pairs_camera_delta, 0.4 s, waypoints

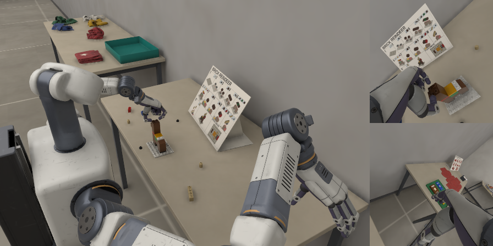R 302 201 660, 2 85 53, 80 30 -52, 96, tips 15 -12 123, 21 106 124, 4 106 125, -13 107 122, -28 104 102. L -139 -9 1381, 4 85 53, -92 23 -30, 19, tips 17 -23 106, 17 -70 107, 7 -45 64, -10 -43 57, -22 -41 52. Base. Camera 853, -2 -85 -53

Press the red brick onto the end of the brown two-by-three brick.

R: position x=+0 y=+0 z=+0 | L: position x=-32 y=-41 z=+42 rotation rx=+0.0 ry=-9.5 rz=-5.4 grip=+5 thumb thumb_x=+0 thumb_y=+4 thumb_z=+1 index index_x=-1 index_y=-5 index_z=+0 middle middle_x=+0 middle_y=+1 middle_z=+9 ring ring_x=+0 ring_y=+4 ring_z=+5 little little_x=+1 little_y=+3 little_z=+6 | base forward=+0 left=+0 turn_left=+0.0
